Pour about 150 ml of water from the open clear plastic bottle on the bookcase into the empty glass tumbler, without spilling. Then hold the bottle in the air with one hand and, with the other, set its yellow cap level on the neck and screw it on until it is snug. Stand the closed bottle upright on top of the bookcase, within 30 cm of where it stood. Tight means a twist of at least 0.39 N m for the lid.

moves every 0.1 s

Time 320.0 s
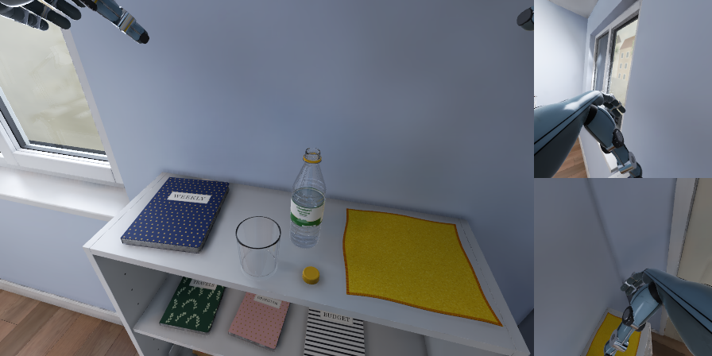C534 R569509310476563574595532503108t516523626i525655627m507655627r489656622l472656603e598478228 L451506345536564568579518442108t516477626i525345627m507345627r489344622l472344603e399490257

hold
hold
Le503494493
Le506491488
L501501500500501501500t500493501i500511500m500511500r500511500l500506503
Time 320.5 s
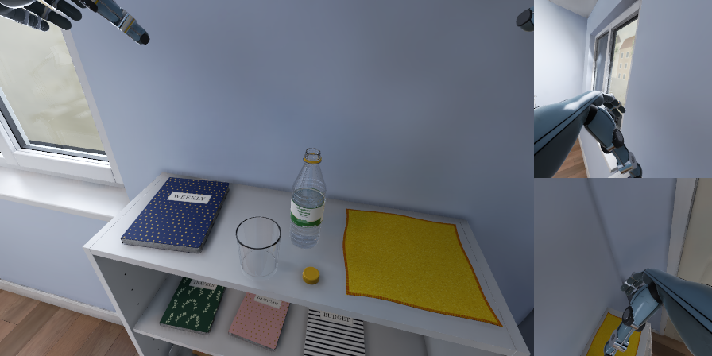C534 R569509310476563574595532503108t516523626i525655627m507655627r489656622l472656603e598478228 L451506345536564568579518441108t516477626i525345627m507345627r489344622l472344603e401488254

L502504501500504503500t500490502i500512500m500512500r500512500l500509503
L504508504500509506500t500489500i500512500m500512500r500512500l500512502
L507513508500514509500t500489500i500512500m500512500r500512500l500512500
L509518510499518512500t500489500i500512500m500512500r500512500l500511499
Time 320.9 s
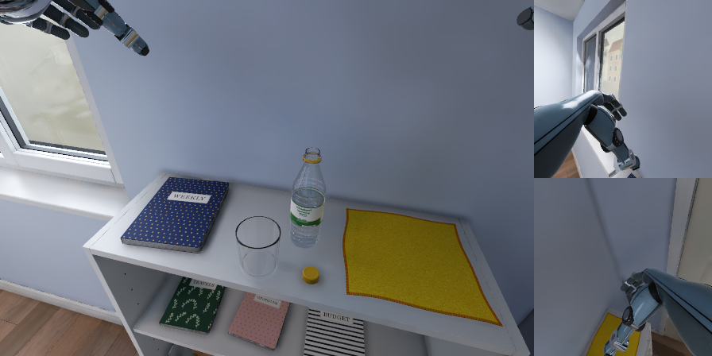C534 R569509310476563574595532503108t516523626i525655627m507655627r489656622l472656603e598478228 L453510347538568563568525431088t516465627i525361627m506360627r489360622l472359607e396494257

L512522512499522514500i500512500m500512500r500512500l500511499
L514524513500525516500i500505500m500505500r500505500l500504499
L514524513500525516500t500496499i500505500m500505500r500505500l500505500e479576534
L514523514500524515500t500492500i500504500m500504500r500504500
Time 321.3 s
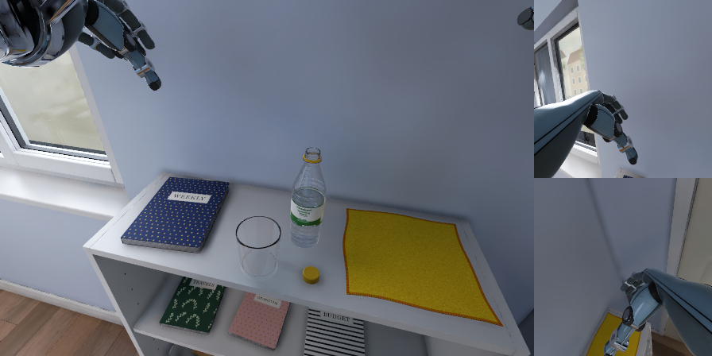C534 R569508310476563574595532503108t516523626i525655627m507655627r489656622l472656603e599478228 L460521352541578547532536412069t516457628i525371627m506371627r489371622l472369606e385521269

L515524513500525516500t500499500i500501500m500501500
L516524512500526517500t500494500i500505500m500503500
L516525512500525517500i500501500m500501500e499517503
L518525509500524515500e501504503
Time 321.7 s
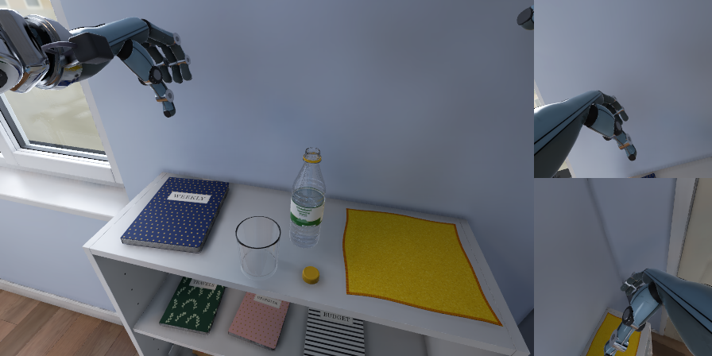C534 R569509310476563574595532503108t516523626i525655627m507655627r489656622l472656603e598478229 L466532357534588532486538409059t516451628i525376627m506375627r489374622l472371606e383536273

L523523503499522514500t500499500e503492505
R501500499 L528522495500520513500t500495500i500504500m500502500e505487507
L535523486500519512500t500498500i500499500m500499500e506495513
L538524480499517511500t500497500i500502500m500501500
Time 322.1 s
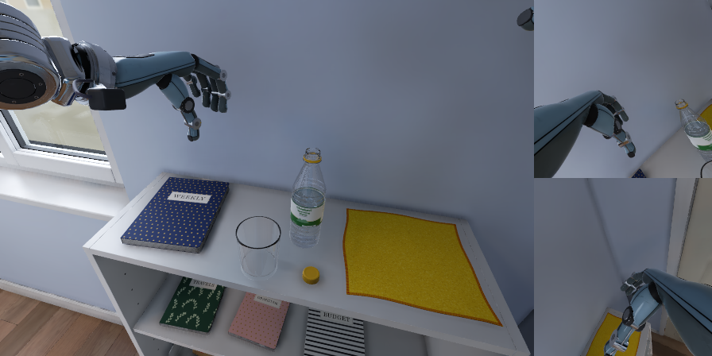C534 R569509310476563574595532503108t516523626i525655627m507655627r489656622l472656603e598478228 L478543355524595522450531419054t516447628i525377627m506376627r489374622l472371606e385533277

L539523478499516510500t500500499i500498500m500499500
L540524477499516510500
L542524476500517510500i500498500
L544524475500517510500t500501500
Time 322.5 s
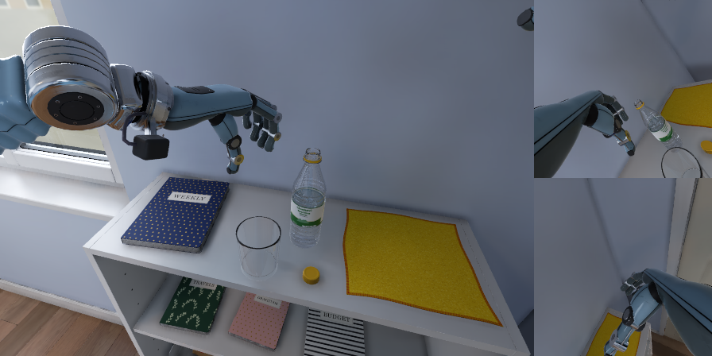C534 R569509310476563574595532503108t516523626i525655627m507655627r489656622l472656603e598478228 L496555344513598517427520435054t516445628i525375627m506375627r489374622l472371606e393540291

L544525475499517511500
L542525476499516511500
L538526478500515510500
L532529482500513508500
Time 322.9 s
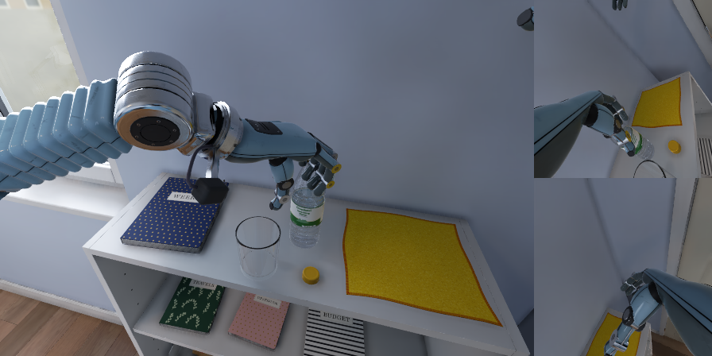C534 R569509310476563574595532503108t516523626i525655627m507655627r489656622l472656603e598478228 L512565335501599514412508453055t516446628i525375627m506375627r489374622l472371606e409547306

L523535487499510505500
L514539493500506503500
L506539498500503501500
L501533500500501500500
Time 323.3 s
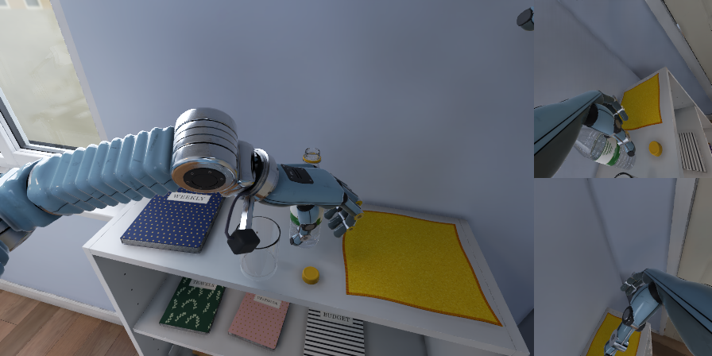C534 R569509310476563574595532503108t516523626i525655627m507655627r489656622l472656603e598478228 L521581330494599515406500465055t516446628i525375627m506375627r489374622l472371606e415556309

L499523501
L499513501
L499506500
hold
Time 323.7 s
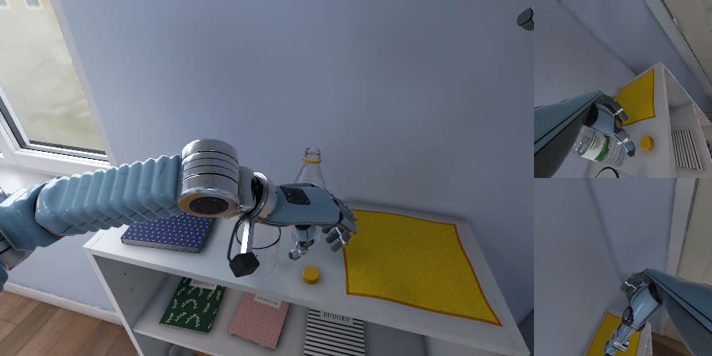C534 R569509310476563574595532503108t516523626i525655627m507655627r489656622l472656603e598478228 L521590330495599515406500465055t516446628i525375627m506375627r489374622l472371606e414560308

hold
L500504500t500497500i500504500m500504500r500504500l500504500
L500510500t500496500i500503500m500501500
L500519499t500497500i500503500m500503500
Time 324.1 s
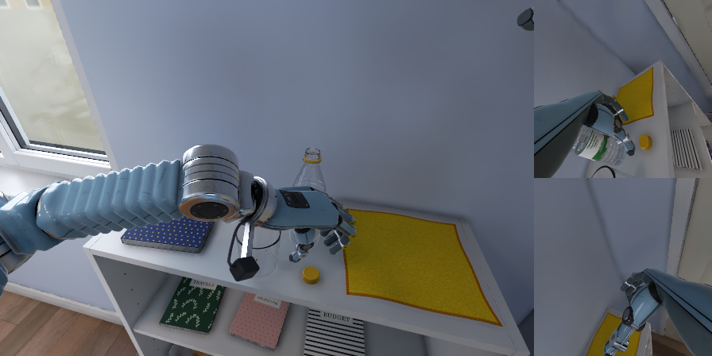C534 R569509310476563574595532503108t516523626i525655627m507655627r489656622l472656603e598478228 L521592330495599515406500465051t516444628i525378627m506377627r489377622l472375606e414562307

L500526499t500494500i500504500m500502500
L500526499t500501500i500501500m500501500
L499523499t500501500m500501500
L499518499
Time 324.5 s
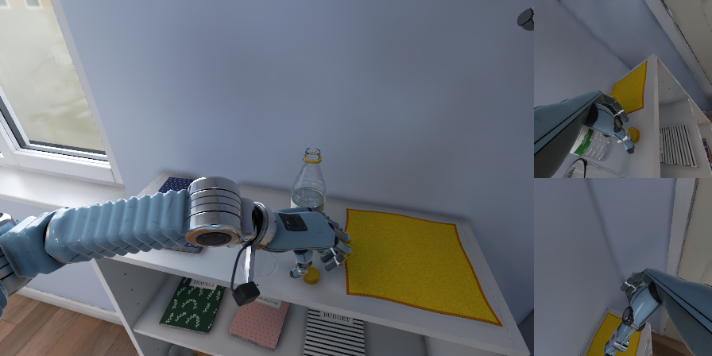C534 R569509310476563574595532503108t516523626i525655627m507655627r489656622l472656603e598478228 L521602330495599515406500465047t516442628i525380627m506378627r489378622l472375606e413568304

L500513499
L500508499
L500505499
L500505500
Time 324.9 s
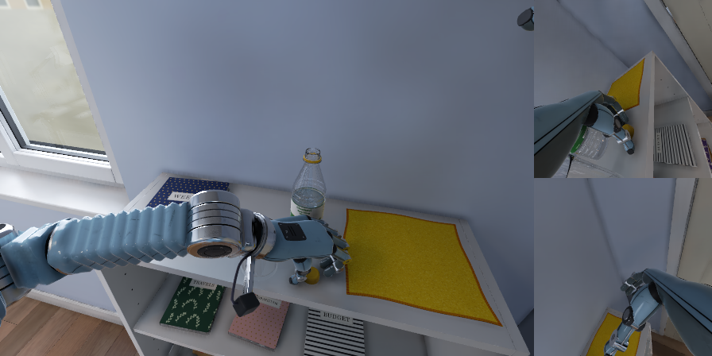C534 R569509310476563574595532503108t516523626i525655627m507655627r489656622l472656603e598478229 L521606330495599515406501465047t516443628i524380627m506379627r489378622l472375606e413570303

hold
Li501498501
Li501497502
Lt500496499i501505501m500505500r500505500l500505500
L499502499i500505501
L499499498t500495500m500505500r500505500l500505500
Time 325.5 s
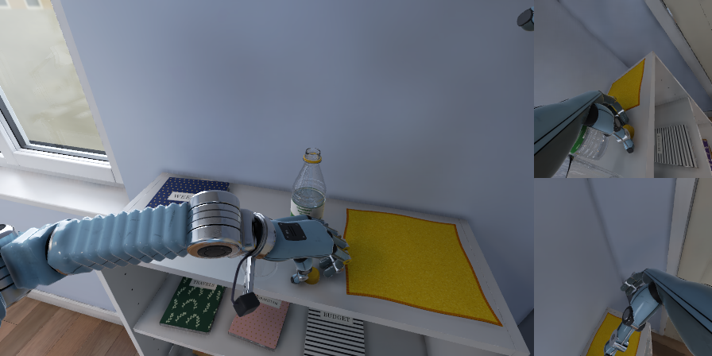C534 R569509310476563574595532503108t516523626i525655627m507655627r489656622l472656603e598478228 L521606330496599515406501465041t516440627i525382627m506382627r489382622l472379606e413570303

Lt500495499i500505500m500505500r500505500l500505500
Lt500495499i500505500m500505500r500505500l500505500
Li500505500m500505500r500505500l500505500
Lt499495502i500505501m500505500r500505500l500505500
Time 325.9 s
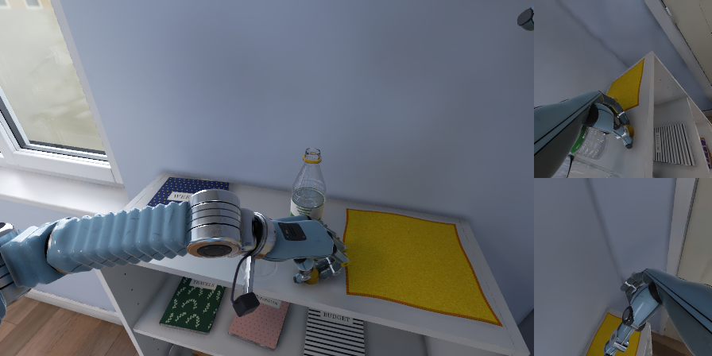C534 R569509310476563574595532503108t516523626i525655627m507655627r489656622l472656603e598478228 L521606330495599515406500465029t517434626i525388627m506388627r489388622l472385606e413570303

Li500505500m501500500r500505500l500505500
Lt500501499i500505500m500499500r500505500l500505500
Lt501492497i499503499m500503499r500504500
Lt502484496i499506499m500506499
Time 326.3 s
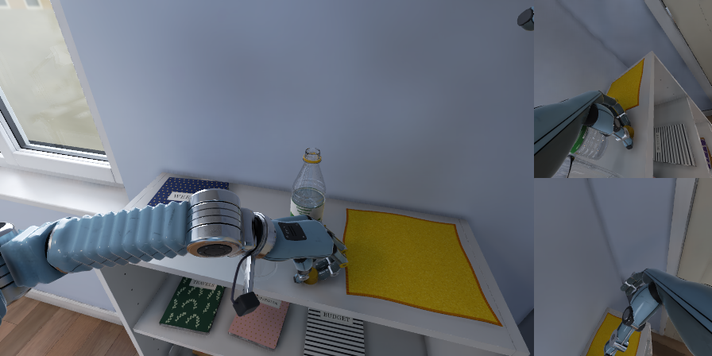C534 R569509310476563574595532503108t516523626i525655627m507655627r489656622l472656603e598478228 L521606330495599515406500465028t516434628i525392627m507388628r489393623l472391606e413570303

Lt501485497i499505499m500505499
Li499507499
L500499500i499508498m500507498
L500495500
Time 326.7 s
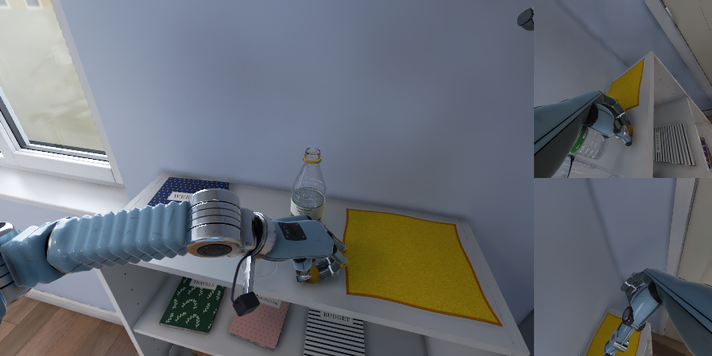C534 R569509310476563574595532503108t516523626i525655627m507655627r489656622l472656603e598478228 L521606330495599515406500465023t516429627i525390627m507387628r489395623l472392606e413570303

L499490499
L498480497
L497469494
L495459490t502487497i499508499
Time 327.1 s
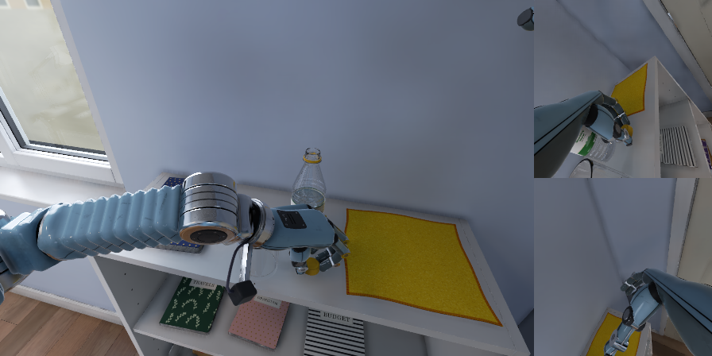C534 R569509310476563574595532503108t516523626i525655627m507655627r489656622l472656603e598478228 L520597328495599515406500465023t516429628i525391627m507388627r489395623l472392606e413565305

L494452488
L492450490500498499500t502485496i499509499m499508499
L490451495500496498500t502483494i499510498m499508498
L488457506501492497500t502483494i499511498m500509498
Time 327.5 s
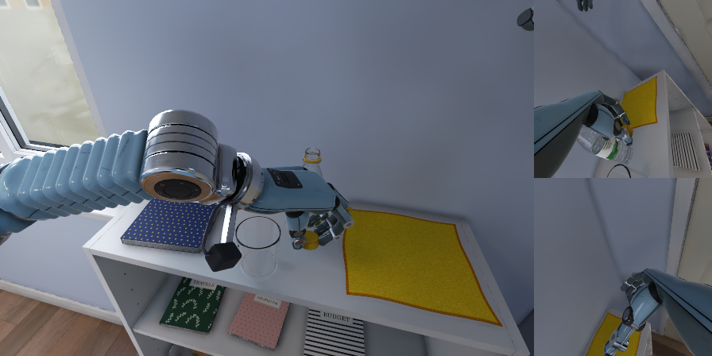C534 R569509310476563574595532503108t516523626i525655627m507655627r489656622l472656603e598478228 L517578325496599515407502463023t516429628i525391627m506388627r489395623l472392606e410552307

L486462518502487495500
L484466531502481492500
L482469541503477490500
L481470544504476489500
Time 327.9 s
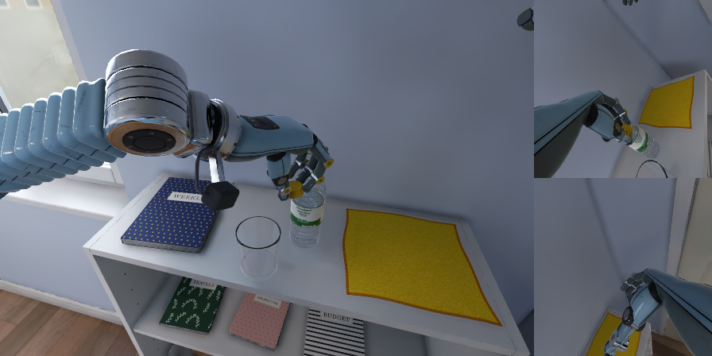C534 R569509310476563574595532503108t516523626i525655627m507655627r489656622l472656603e598478228 L511562335502598518419512443022t516428628i526391627m507388627r489395623l472392606e407546305

L480470544505476490500
L482472541505478491500
L485476535504481492500
L489483525503486494500
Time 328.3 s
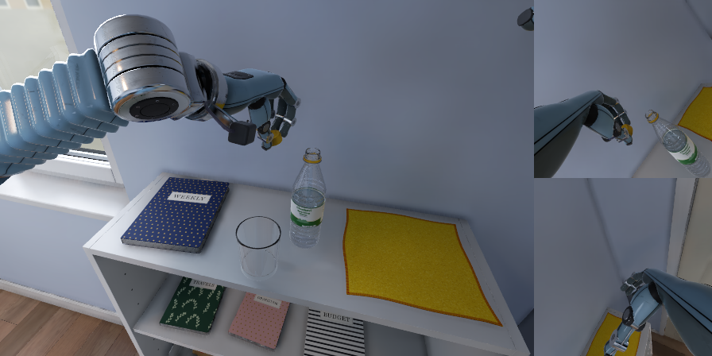C534 R569509310476563574595532503108t516523626i525655627m507655627r489656622l472656603e598478228 L502548355510596526449527419022t516428628i526391627m507388627r489395623l472392606e408544306

L494490516502491496500
L497495507
L499499502501499500500t501488496i498509498m500508498
L500500500501499500500t501489497i498508499m500507499
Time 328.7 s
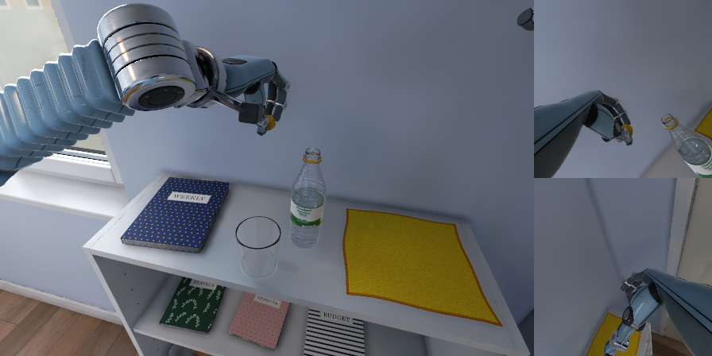C534 R569509310476563574595532503108t516523626i525655627m507655627r489656622l472656603e598478228 L500545360511595528456530415022t516428628i526391627m507388627r489395623l472392606e409544307

hold
hold
hold
R499502501500500501500
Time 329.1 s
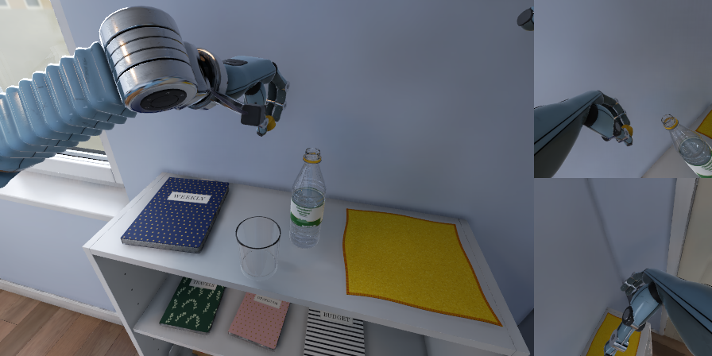C534 R569509310476563574595532503108t516523626i525655627m507655627r489656622l472656603e598478228 L501545360511595529457531415023t516429628i525391627m507388628r489395623l472392606e410544307

R496506504501500504500
R492513509501500508500
R488521514502500513500 Le499495499
R484527517502500518500
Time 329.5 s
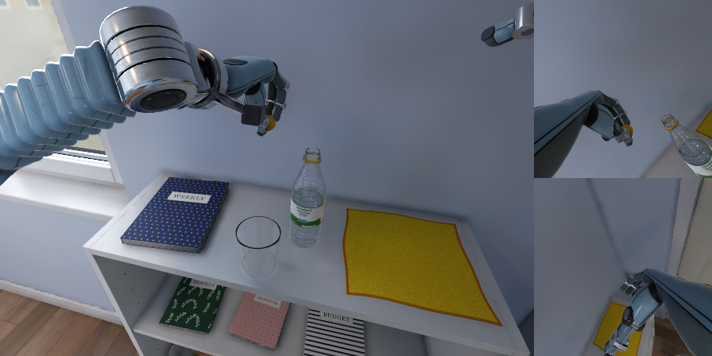C534 R565514314469558575590543504108t516523626i525655627m507655627r489656622l472656603e599479231 L501545360511595529457531415023t516429628i525391627m507388628r489395623l472392606e409543307

R480532517502501522500
R475537518501503527500
R470542517500506532500e511518520
R466544516498508536500e513522521
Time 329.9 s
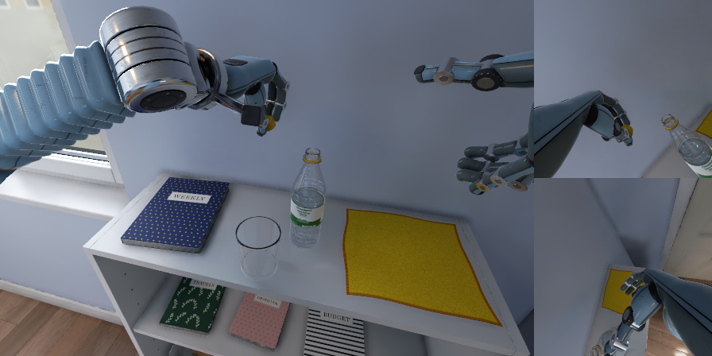C534 R552532323452537579560580499108t516523626i525655627m507655627r489656622l472656603e603485238 L501545360511595529457531415023t516429628i525391627m507388628r489395623l472392606e409543307

R463544513496511540500e513525518
R461543509493514544500e514528517
R459540506490517547500e515531516
R460535504486520549500e515533514
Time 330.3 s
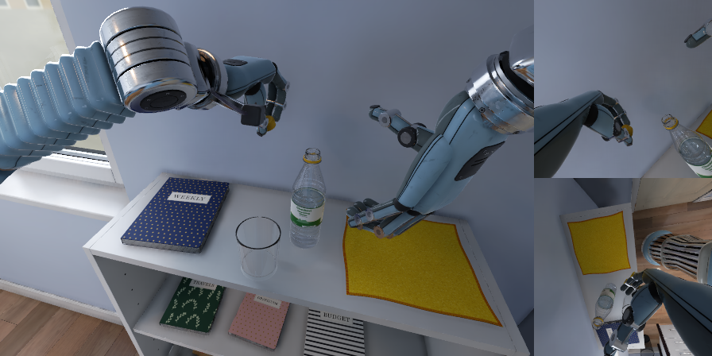C534 R534550328456514589494598481108t516523626i525655627m507655627r489656622l472656603e608497247 L501545360511595529457531415023t516429628i525391627m507388628r489395623l472392606e409543307

R463529503482522551500e515536511
R466522502479524552500e515538508
R472516502477525552500e515541505
R479510504475525552500e514541502
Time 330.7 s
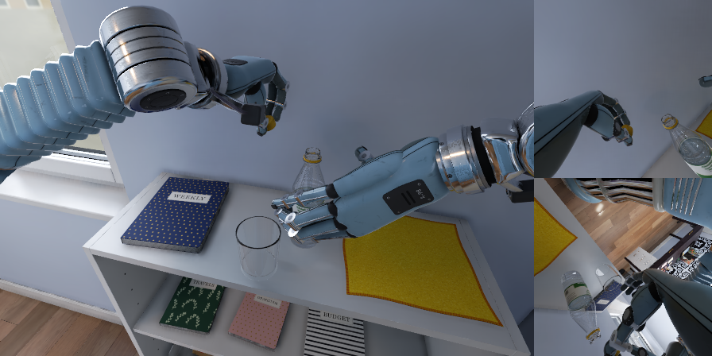C534 R521559330481519596419552473108t516523626i525655627m506655627r489656622l472656603e614513251 L501545360511595529457531415023t516429628i525391627m507388628r489395623l472392606e409543307

R488505507474524551500e513541499
R496503509474523550500e512541496
R504502510474523549500e510541493 Le501500500
R513502511476522546500e509541491
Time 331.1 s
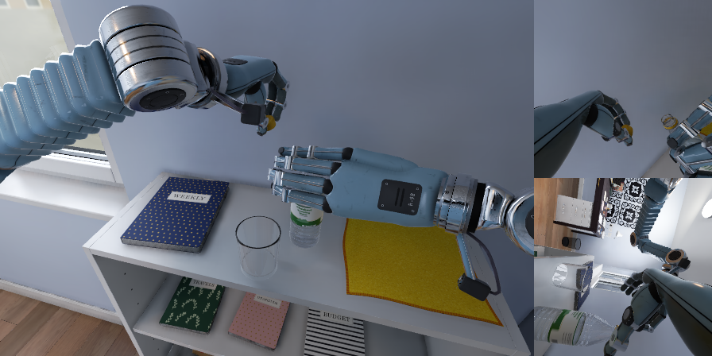C534 R522561334490548587403474503108t516523626i525655627m506655627r489656622l472656603e619529249 L501545360511595529457531415023t516429628i525391627m507388628r489395623l472392606e409543307

R519502510479520544500e507537489
R524504510481519541500e506531488
R527506509484517537500e504528488
R529507507487516533500e503524488
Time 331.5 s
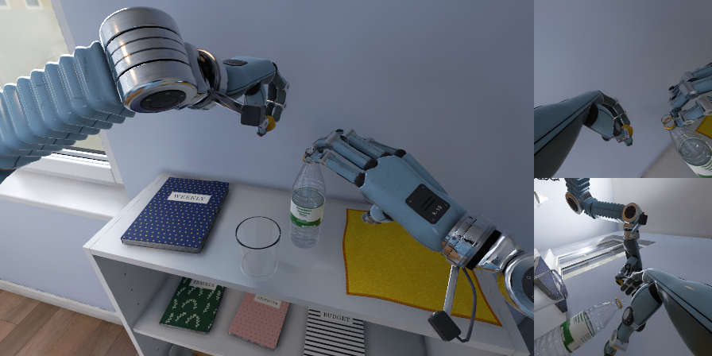C534 R532564338479562576440431540108t516523626i525655627m506655627r489656622l472656603e622543244 L501545360511595529457531415023t516429628i525391627m507388628r489395623l472392606e409543307

R528508505489514528500e503519488
R525508503491512523500e502515490
R521507502494510518500e501512492
R515505501497507512500e501509494
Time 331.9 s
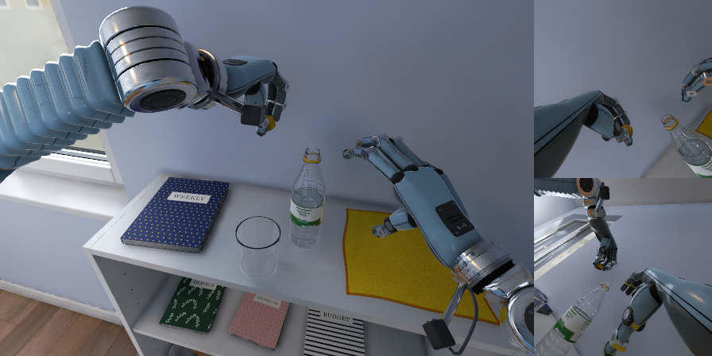C534 R542568339470562572473422556108t516523626i525655627m506655627r489656622l472656603e623550240 L501545360511595529457531415023t516429628i525391627m507388628r489395623l472392606e409543307

R509503500498504507500e500504497
hold
R501500500
hold
Lt503488496i499507499
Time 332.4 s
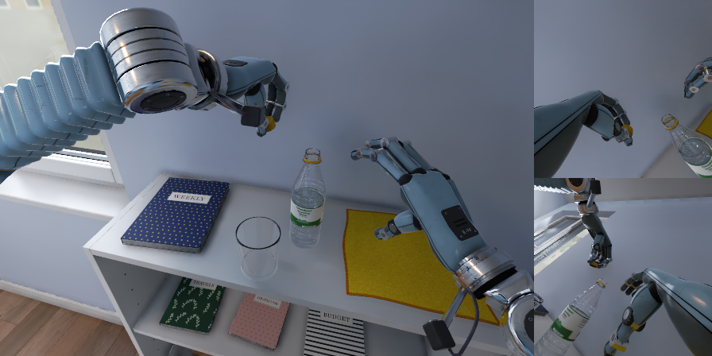C534 R544568339469562572477422558108t516523626i525655627m506655627r489656622l472656603e623551239 L501545360511595529457531415023t516429628i525391627m507388628r489395623l472392606e409543307

Rt500504500i500495500m500495500r500495500l500497502
R498500500500502503500t500505500
R496501499499505506500t500505500i500495500m500495500r500495500l500497502
R493503499499509512500t500504501i500495500m500495500r500495500l500496501
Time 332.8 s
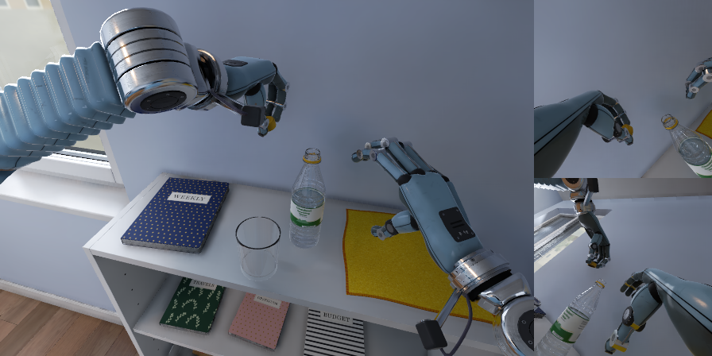C534 R543569339469561573483421559106t516528626i525650627m506650627r489651622l472653605e622553240 L501545360511595529457531415023t518428628i525391628m507388628r489395623l472392606e409543307

R491504499498513517500t500504502i500495500m500495500r500495500
R489505499497516521500t500504501i500501500m500500501
R487506499497518523500t500504501i500497500m500498500e471549529
R486507498497519525500t499500500i500499500m500499500e461552531
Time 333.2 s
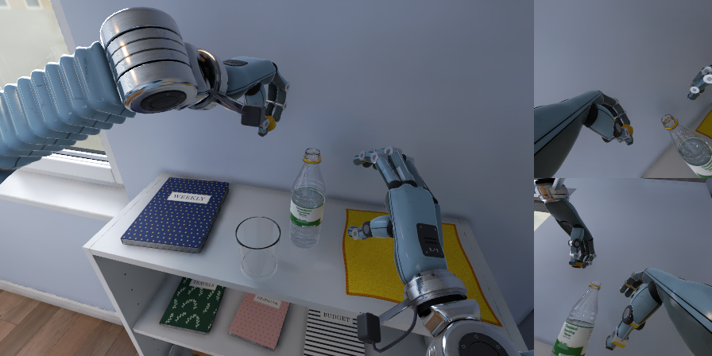C534 R538570339468554578522424561098t516532628i525647627m506647628r489646622l472649606e614571250 L501545360511595529457531415023t518428628i525391628m507388628r489395623l472392606e409543307

R486507498497519525500
R486506499497518524500t500500499 Lt500488497
R486505499497518523500
R486505498497518523500t501502498e434544512
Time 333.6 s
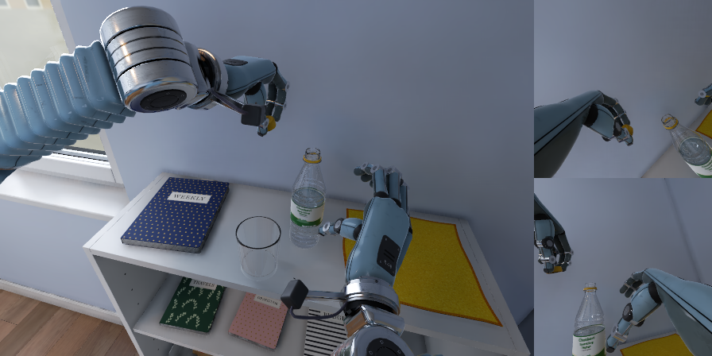C534 R533573339472546584564443552098t516531628i525645627m506646627r489646622l472649606e591592260 L501545360511595529457531415023t517429628i525391628m507388628r489395623l472392606e409543307

R486506498497519524500e423547500
R486506499497519525500e415540493
R486505499497519525500e422522498
R487505498497518522500e440503509
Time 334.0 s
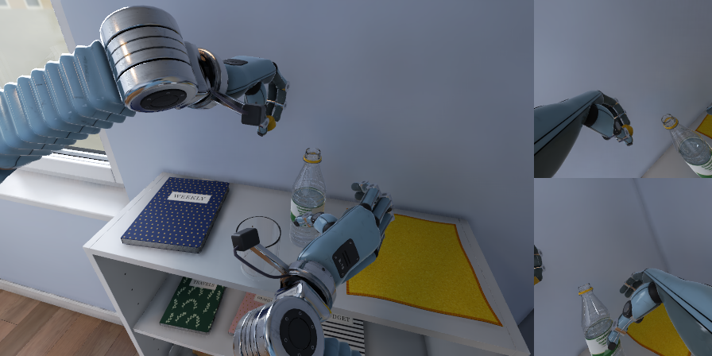C534 R527575339480542589592476532096t516533626i525645627m506646627r489646622l472649606e557608260 L501545360511595529457531415023t517429628i525391628m507388628r489395623l472392606e409543307

R488504499497515519500e458492515
R492502500498511515500
R495501499499507509500
R498501499500503504500
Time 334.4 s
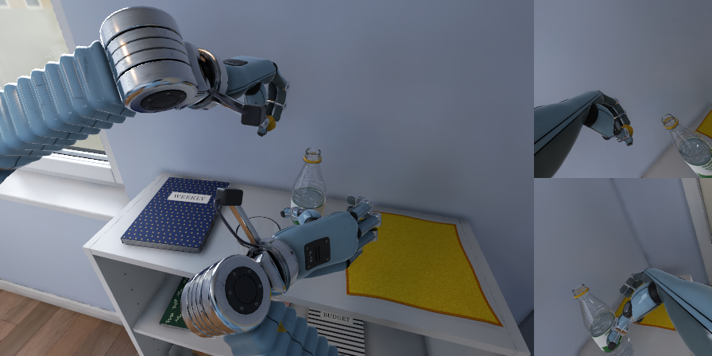C534 R523576338487541590599499515096t516533626i525645627m506646627r489646622l472649606e542606264 L501545360511595529457531415023t517429628i525391628m507388628r489395623l472392606e409543307

hold
hold
R501500500500500500500
R500500500t500505501i500495500m500495500r500495500l500495500
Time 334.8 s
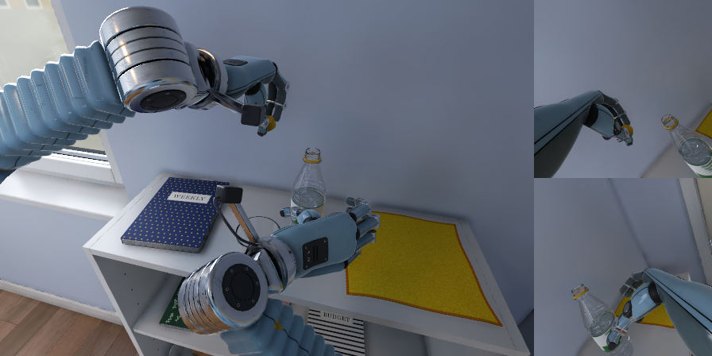C534 R523577338487540591599500514096t516533626i525645627m506646627r489646622l472649606e541606264 L501545360511595529457531415023t517429628i525391628m507388628r489395623l472392606e409543307

R499501504
R499504509i500495500m500495500r500495500l500495500
R498508517i500497500m500496500r500497500l500497500e506493510
R497511524t500501500i500499500m500499500e511487518
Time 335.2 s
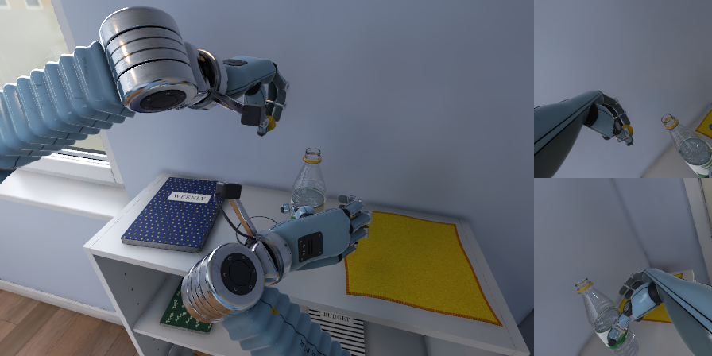C534 R522579344487540591599500514085t516538627i525639627m506639627r489640622l472642606e542604266 L501545360511595529457531415023t517429628i525391628m507388628r489395623l472392606e409543307

R497512527t500505501i500496501m500498500e511485519
R497512527t500501500i500499500m500499500e510484518
R498510521t500504500i500496500m500498500e507487514
R499506513t500499500i500500499m500499500e504492509
